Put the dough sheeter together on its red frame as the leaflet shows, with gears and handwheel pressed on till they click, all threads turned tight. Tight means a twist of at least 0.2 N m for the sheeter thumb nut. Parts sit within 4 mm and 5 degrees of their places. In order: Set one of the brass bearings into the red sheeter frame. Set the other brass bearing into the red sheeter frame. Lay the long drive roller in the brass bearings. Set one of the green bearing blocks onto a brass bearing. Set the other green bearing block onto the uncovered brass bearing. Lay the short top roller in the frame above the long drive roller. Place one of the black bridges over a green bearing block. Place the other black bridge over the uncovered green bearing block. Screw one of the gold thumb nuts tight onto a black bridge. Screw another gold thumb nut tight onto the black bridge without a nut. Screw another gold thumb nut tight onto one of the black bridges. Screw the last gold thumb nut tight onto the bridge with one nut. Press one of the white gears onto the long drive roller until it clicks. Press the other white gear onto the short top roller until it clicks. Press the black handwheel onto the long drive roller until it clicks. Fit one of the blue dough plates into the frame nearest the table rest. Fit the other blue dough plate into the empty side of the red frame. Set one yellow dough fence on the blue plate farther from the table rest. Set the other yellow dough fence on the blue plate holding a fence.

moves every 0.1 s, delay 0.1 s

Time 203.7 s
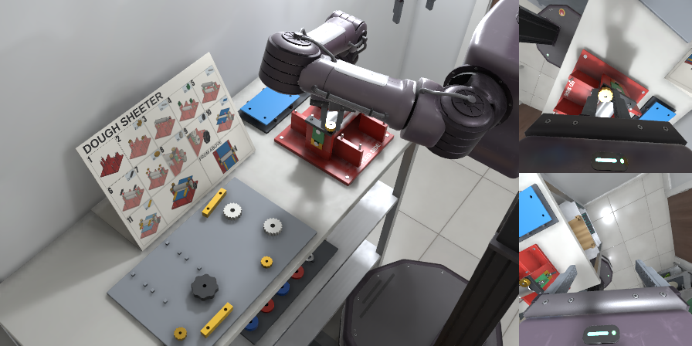C551 R602746596501600500586500551110e670656577 L539764504500600499410500543026e508661446

L500499499500554500500e505487506
L500499499500554500500
L500499498500554500500
L500499498500554500500e506486505
L500499498500554500500
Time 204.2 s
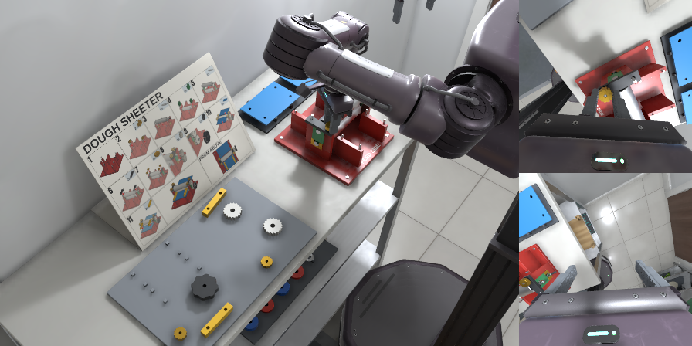C551 R602746596501600500586500552110e670656577 L539764504499600500490500599026e511654448

L500499498500554500500
L500500498500554500500e508486507
L500499498500555500500
L500499498500555500500e506493505
L500499498500554500500e503498503
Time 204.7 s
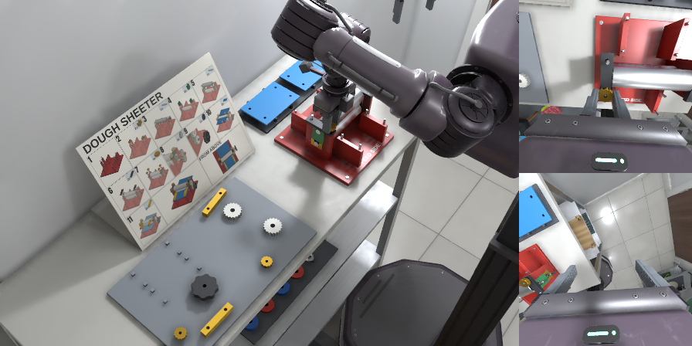C551 R602746596501600500586500552110e670656577 L539764504500600500580500560026e515647450

L500499498500554500500e501501502
L500499498500554500500e501500502
L500500498500554500500e500501502
L500499498500554500500e501501503
L500499498500554500500e499504501
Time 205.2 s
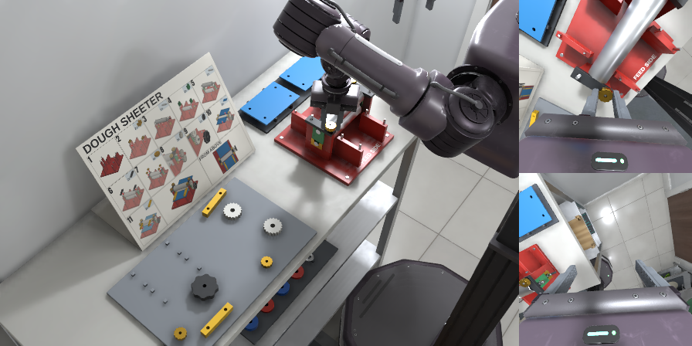C551 R602746596501600500586500552110e670656577 L539764504500600501593500463026e515647450

L500499498500554500500
L500499498500555500500e500502501
L500499498500555500500
L500499498500554500500
L500499498500554500500
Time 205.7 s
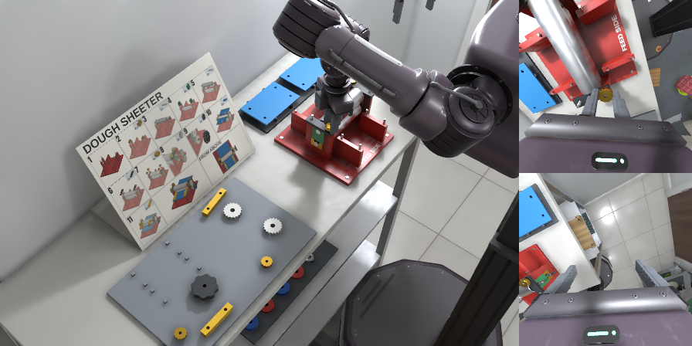C551 R602746596501600500586500551110e670656577 L539764504501600500516500401026e516645451

L500499498500551500500
L500499498500532500500
hold
hold
hold
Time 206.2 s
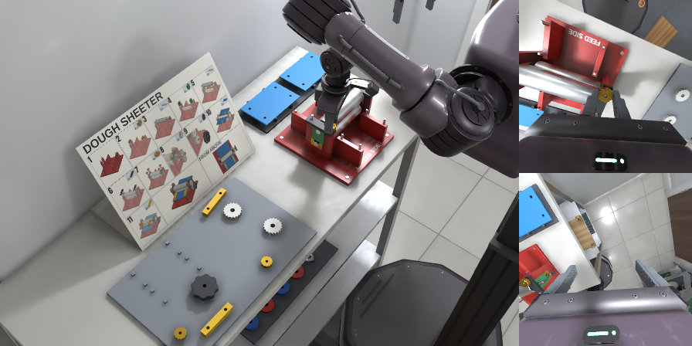C551 R602746596501600500586500551110e670656577 L539764504501600500459500409026e519642453

L500499498500500500510
hold
hold
hold
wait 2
L500500499500488500500
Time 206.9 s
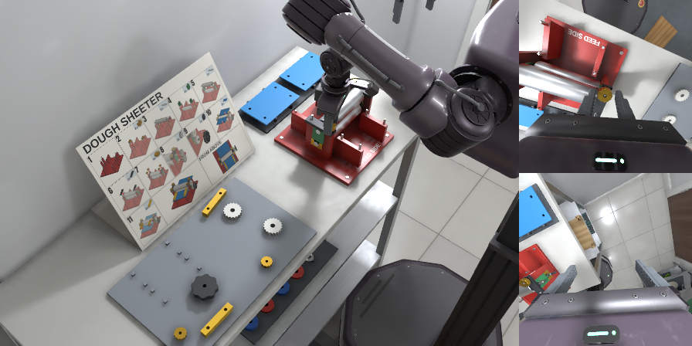C551 R602746596501600500586500552110e670656577 L539764504501600500459500409036e519642453

L500500499500467500500
L500500499500452500500
L500499499500447501500
L500499499500447501500
L501500498501447500500
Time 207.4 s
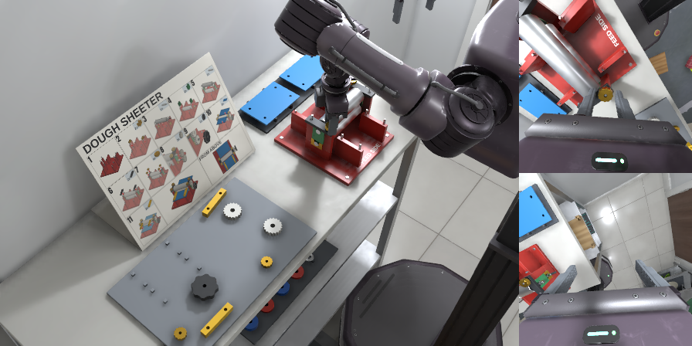C551 R602746596501600500586500551110e670656577 L539764504500600500530500405036e514648450

L501500498501447500500e493513495
L500500498500447500500
L500499499500447500500
L501499499500447500500
L500499499500447500500
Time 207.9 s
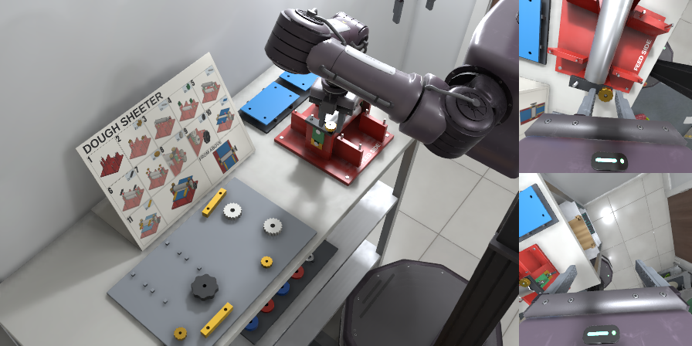C551 R602746596501600500586500552110e670656577 L539764504500600500597500475036e510656447

L500500498500447500500e497511499
L500500498500446500500
L500499499500447500500
L500500498500447500500
L500500498500447500500
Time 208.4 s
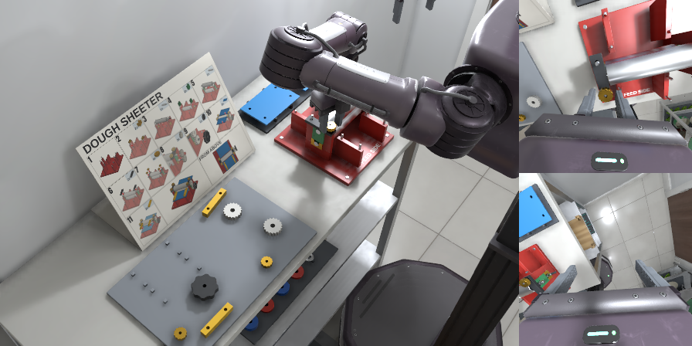C551 R602746596501600500586500552110e670656577 L539764504500600500573500568036e508663445

L500500498500447501500e499511501
L501499499500446500500
L501499499500446500500e500501501
L500500498500447500500e501497502
L500499498500448500500
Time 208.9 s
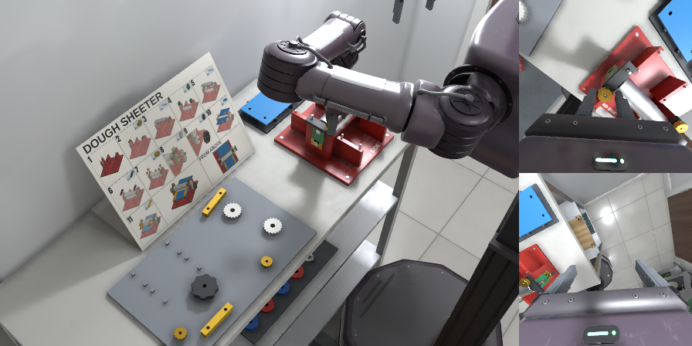C551 R602746596501600500586500552110e670656577 L539764504500600500481500598036e507666444

L500499498500447500500e501499502
L500500498500447500500
L501499499500447500500e500501501
L500500499500447500500e502498504
L500499499500447500500
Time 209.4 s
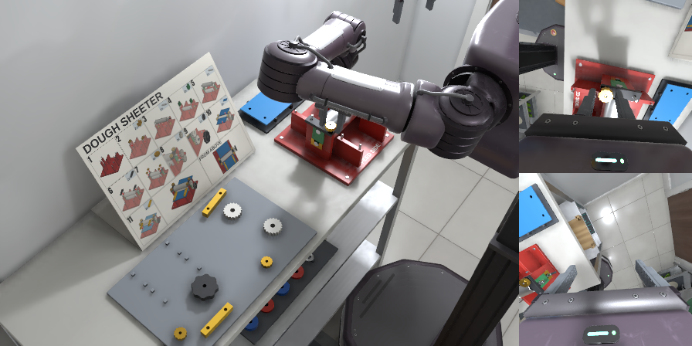C551 R602746596501600500586500552110e670656577 L539764504500600500407500537036e507666444

L500499498500459500500
L500500498500480500500
hold
hold
L500499499500500500500
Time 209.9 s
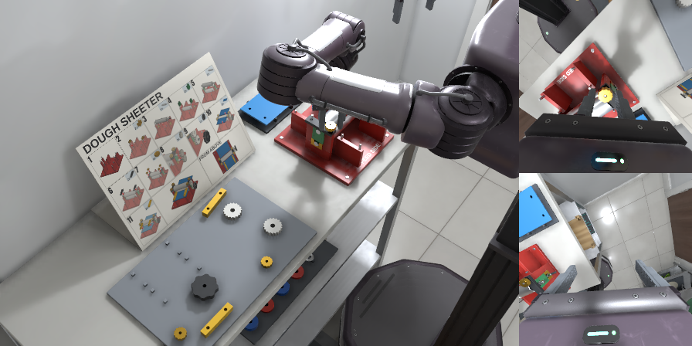C551 R602746596501600500586500552110e670656577 L539764504500600499400500490036e507668444

L500499498500500500464
hold
hold
hold
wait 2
L500500499500512500500e502494504
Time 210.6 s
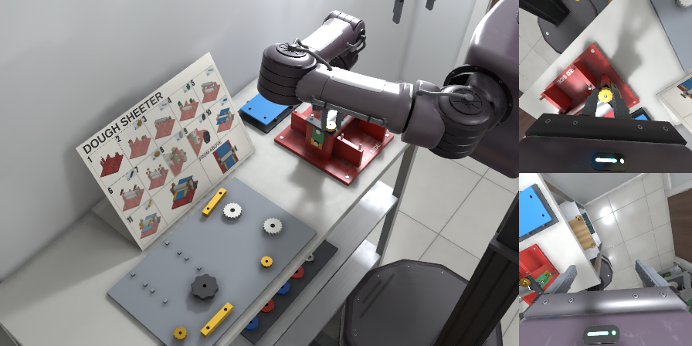C551 R602746596501600500586500551110e670656577 L539764504500600499400500490026e507668443

L500500499500533500500
L500500499500548500500
L500500499500553500500
L500500499500553500500e503487504
L500500499500553500500
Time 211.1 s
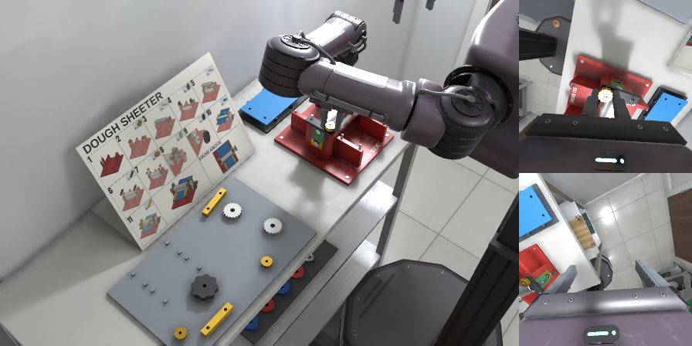C551 R602746596501600500586500552110e670656577 L539764504500600499419500559026e508662445

L500500499500553500500
L500500499500553500500e505488506
L500500499500553500500
L500500498500553500500
L500500498500553500500e506486505
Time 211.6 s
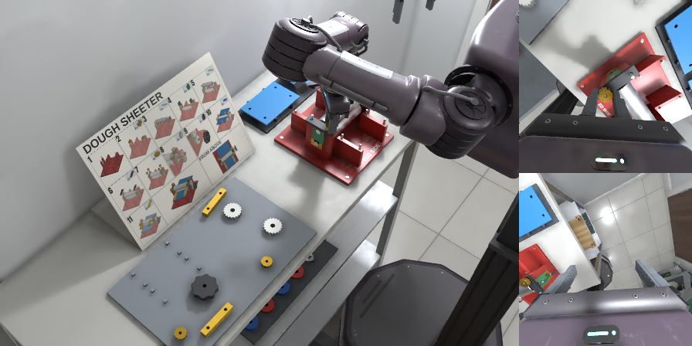C551 R602746596501600500586500552110e670656577 L539764504499600500506500600026e510656447

L500500498500553500500
L500500498500553500500
L500500498500553500500e508487507
L500500498500553500500
L500500498500553500500
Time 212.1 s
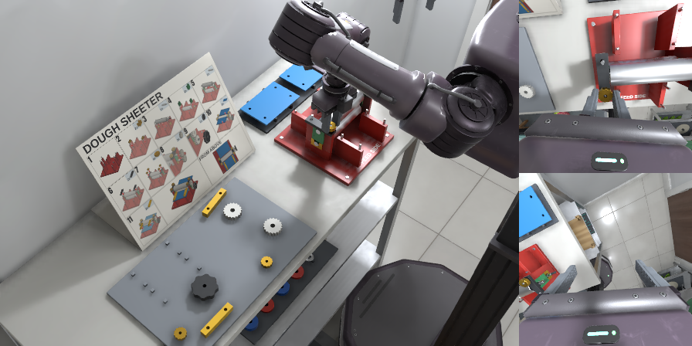C551 R602746596501600500586500551110e670656577 L539764504500600500588500548026e514648450

L500500498500553500500e502498503
L500500498500553500500e499503501
L500500498500553500500e500502501
L500500498500553500500e501501502
L500500498500553500500e500500501
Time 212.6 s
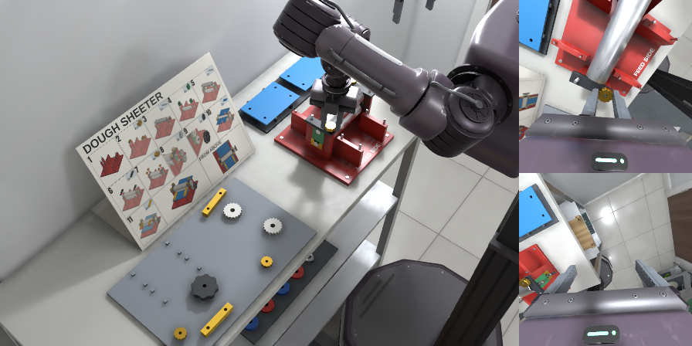C551 R602746596501600500586500552110e670656577 L539764504500600501588500452026e515647450

L500500498500553500500e498504500
L500500498500553500500e500502502
L500500498500553500500
L500500498500553500500
L500500498500553500500
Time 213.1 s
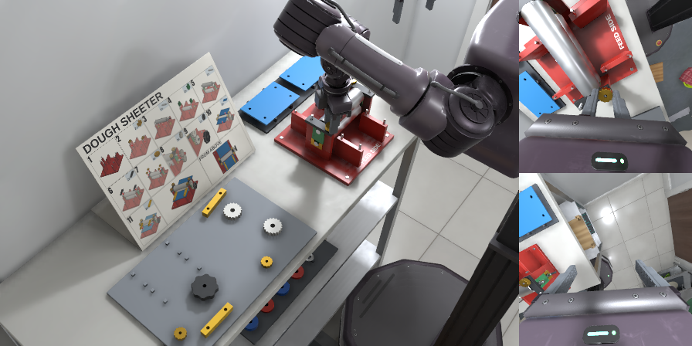C551 R602746596501600500586500552110e670656577 L539764504501600500507500400026e516645452

L500500498500541500500
L500500498500520500500
hold
hold
L500500498500500500510
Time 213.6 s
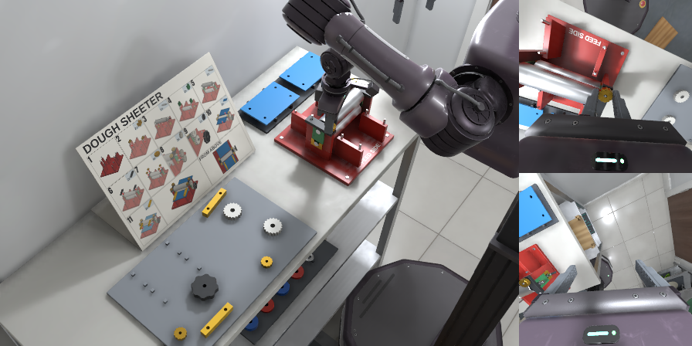C551 R602746596501600500586500551110e670656577 L539764504501600500460500408026e519642453

hold
hold
hold
L500499499
hold
L500499500500496500500
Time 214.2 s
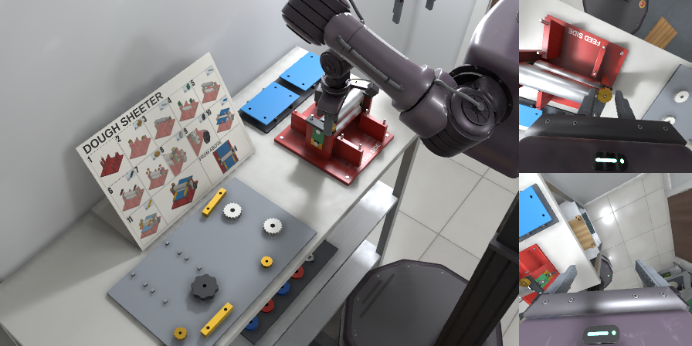C551 R602746596501600500586500552110e670656577 L539764504501600500460500408036e519642453

L500499499500477500500
L500499499500457500500
L500500498500449500500
L500500498500447501500
L501500498500447501500e493514497
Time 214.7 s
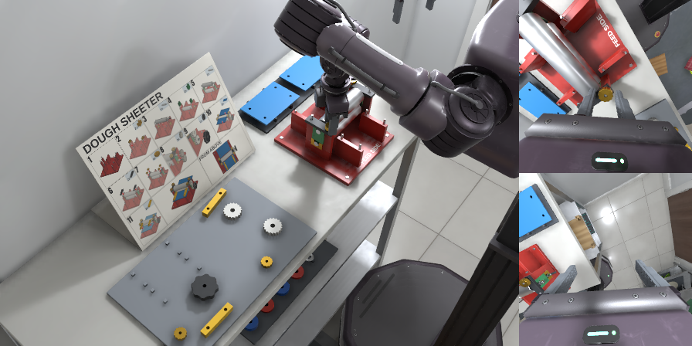C551 R602746596501600500586500551110e670656577 L539764504500600500532500405036e514648450

L501500499501447500500
L500499499501447500500
L500499498500447500500e495512497
L500500498500447500500
L500500499500447500500
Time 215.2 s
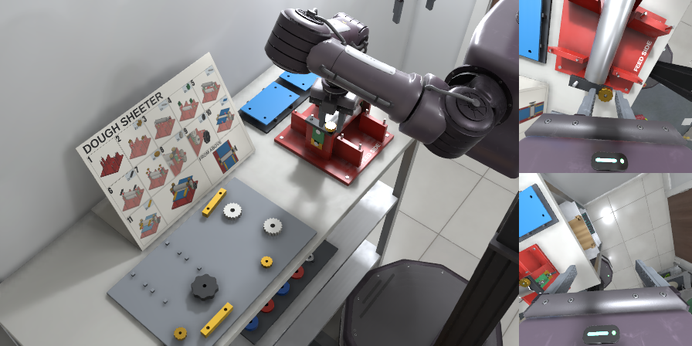C551 R602746596501600500586500551110e670656577 L539764504500600500597500476036e511655447

L500499499500447500500
L500499498500447500500
L500500498500447500500e497511499
L500500498500447500500
L501499499500447500500
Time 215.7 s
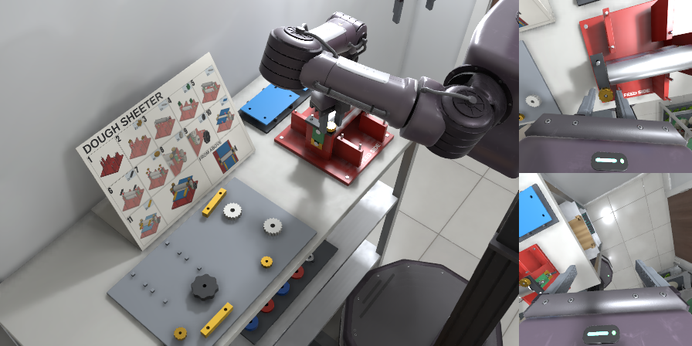C551 R602746596501600500586500552110e670656577 L539764504500600500572500569036e508662445

L501500499500447500500
L500500498500447500500e499512500
L500500498500447500500e500506501
L500499499500446500500e501499502
L500499498500446500500
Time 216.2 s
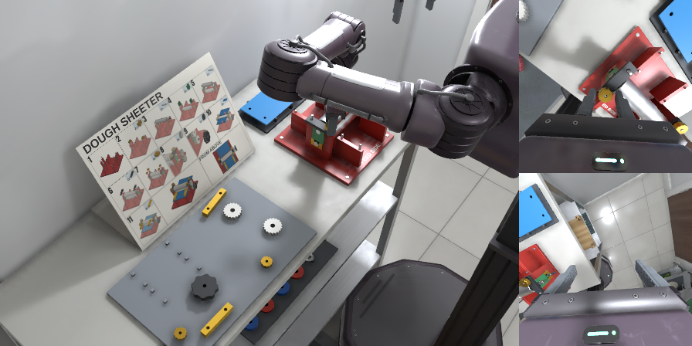C551 R602746596501600500586500551110e670656577 L539764504500600500479500598036e507666444

L500499499500447500500e501500502
L500500498500447500500e503497505
L500499498500447500500
L501499499500447500500e500499501
L500500498500447500500
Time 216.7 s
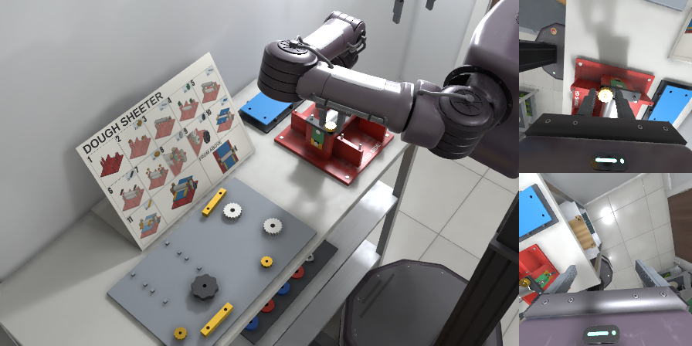C551 R602746596501600500586500552110e670656577 L539764504500600500406500535036e507666444

L500500499500451500500e500505501
L500500498500469500500
L500499499500489500500
hold
hold
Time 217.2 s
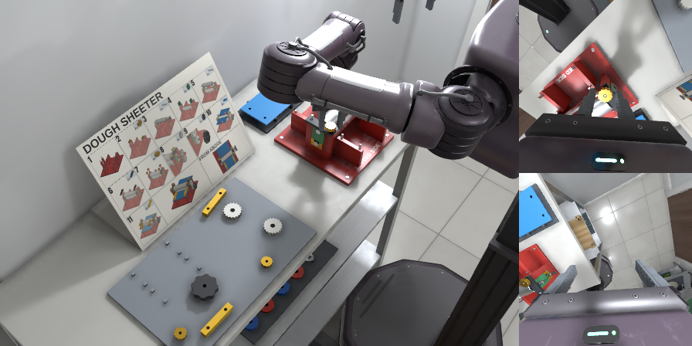C551 R602746596501600500586500552110e670657577 L539764504500600500401500488036e507667444

L501499498500501500464
hold
hold
hold
hold
hold
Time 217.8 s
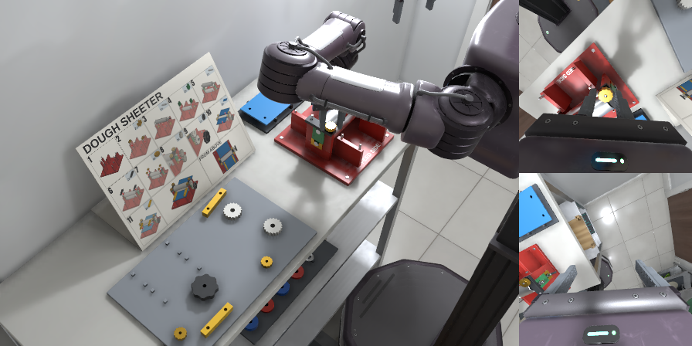C551 R602746596501600500586500552110e670657577 L539764504500600499401500489026e507667444

L500500499500503500500
L500500499500522500500
L500500499500542500500
L500500499500551500500e503488505
L500500499500553500500
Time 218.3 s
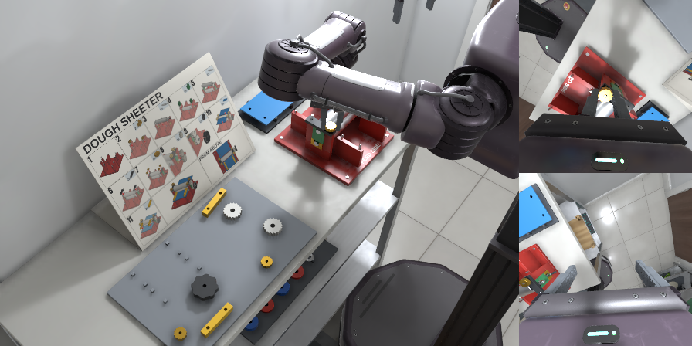C551 R602746596501600500586500552110e670656577 L539764504500600499405500530026e508664445

L500500499500554500500
L500500499500554500500e504489505
L500500499500553500500
L500500498500553500500e505487505
L500500498500553500500
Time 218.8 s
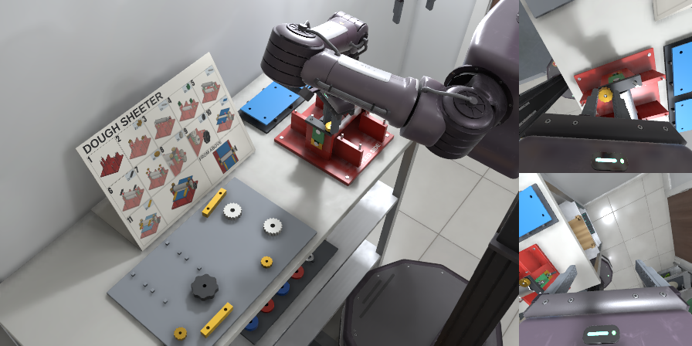C551 R602746596501600500586500552110e670656577 L539764504499600500475500597026e510657447

L500500498500553500500
L500500498500554500500e507488507
L500500498500554500500
L500500498500553500500e508486507
L500500498500553500500
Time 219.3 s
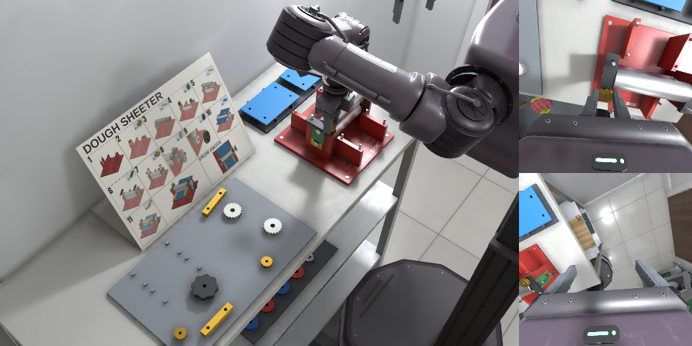C551 R602746596501600500586500552110e670656577 L539764504499600500569500572026e513650449

L500500498500553500500
L500500498500553500500e503498503
L500500498500554500500e501500502
L500500498500554500500e500502502
L500500498500553500500e501501503
